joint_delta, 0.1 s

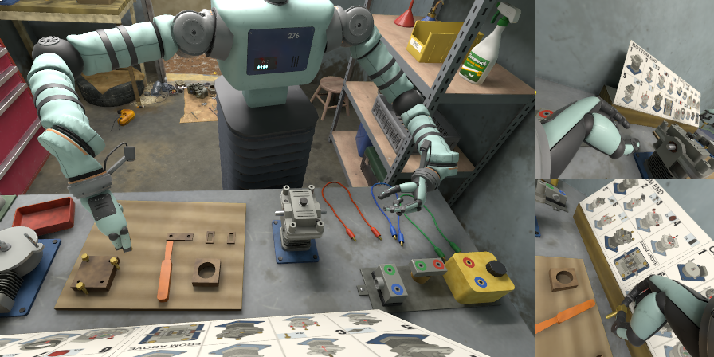R joints 35 87 -31 96 102 -58 20, 517 -436 178, 0 0 -100, 97 24 0, 3, tips 14 27 90, 15 48 92, 5 38 53. L joints 34 43 -24 85 130 -50 24, 542 134 157, -20 -95 -26, -98 21 0, 12, tips 13 -22 104, 13 -56 105, 5 -37 62. Torso joints 259. Base. Camera 871 -292 678, -65 24 -72, 29 96 6

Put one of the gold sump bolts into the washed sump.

R571460489529529430488497t500505498i501494497m500500501 L500500500500500500500501t500500500i500500500m500500500 B500500500
